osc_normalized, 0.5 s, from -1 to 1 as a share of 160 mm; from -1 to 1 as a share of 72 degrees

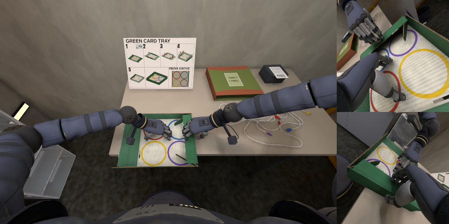R 405 -119 859, 0 9 -100, -1 100 9, 42, tips 15 19 124, 22 75 126, 3 77 126, -12 75 122, -28 77 109. L 422 54 815, 1 -2 -100, -2 100 -2, 96, tips 17 9 123, 21 -105 124, 4 -107 125, -13 -107 122, -28 -103 103. Base. Head 0 54. Camera 120 1 1462, 58 0 -81, 0 -100 0

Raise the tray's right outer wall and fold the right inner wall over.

[0.002, -0.075, 0.066, 0.072, 0.000, -0.001, 0.11, 0.000, 0.000, 0.000, -0.005, 0.014, -0.004, 0.007, -0.013, -0.008, 0.000, 0.000, 0.000, 0.000, 0.000, 0.000, 0.000, 0.000, 0.000, 0.000, 0.000, 0.000, -1.00, 0.000, 0.000, 0.000, 0.000, 0.000, 0.000, 0.000, 0.000, 0.000, 0.000, 0.000, 0.000, 0.000, 0.000, 0.000, 0.000, 0.000, 0.000, 0.000, 0.000]
